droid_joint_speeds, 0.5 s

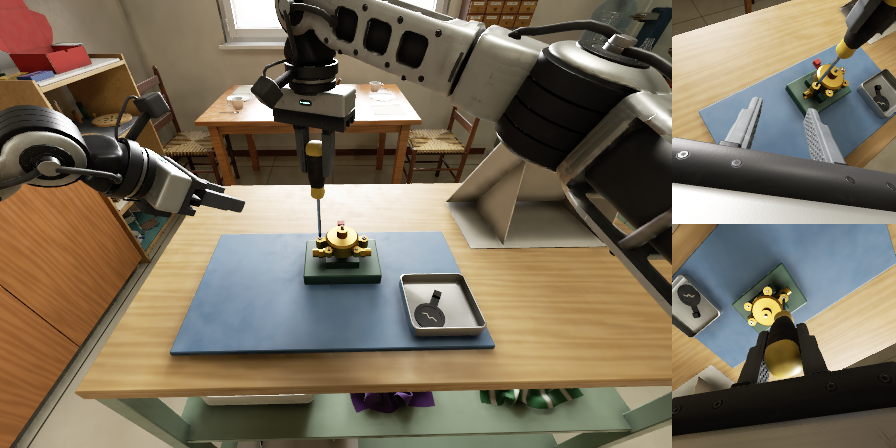R joints 100 4 -82 55 -87 102 -100, 533 -17 258, 0 0 -100, 47 89 0, 29. L joints 89 60 -86 115 -97 46 11, 503 132 226, 50 -55 -67, -73 -68 0, 48. Torso joints 456. Base. Head -6 40. Camera 124 -8 479, 76 -8 -65, -10 -100 0

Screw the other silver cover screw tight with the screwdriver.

[0.02, -0.01, -0.04, -0.01, 0.03, -0.01, 2.19, 0.83, 0.00, 0.00, 0.00, 0.00, 0.00, 0.00, 0.00, 0.56, 0.000, 0.000, 0.000, 0.000, 0.00, 0.00]
